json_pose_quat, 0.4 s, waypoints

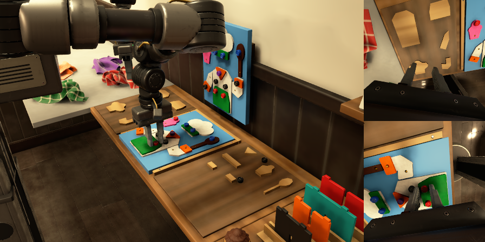R 359 -55 40, 0 1 -100, -99 -17 0, 25. L 365 262 149, 0 0 -100, -28 -96 0, 41. Base. Camera 152 -964 607, 27 83 -48, 94 -34 -6
{"right": {"position": [0.359, -0.055, 0.040], "rotation": [0.001, -0.765, 0.644, 0.002], "gripper": 0.025}, "left": {"position": [0.365, 0.262, 0.149], "rotation": [0.001, -0.990, 0.143, 0.001], "gripper": 0.041}, "base": [0.000, 0.000, 0.000]}

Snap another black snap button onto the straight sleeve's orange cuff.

{"right": {"position": [0.359, -0.055, 0.050], "rotation": [-0.001, -0.761, 0.648, -0.001], "gripper": 0.030}, "left": {"position": [0.365, 0.263, 0.149], "rotation": [0.001, -0.989, 0.145, -0.001]}, "base": [0.001, 0.000, -0.001]}
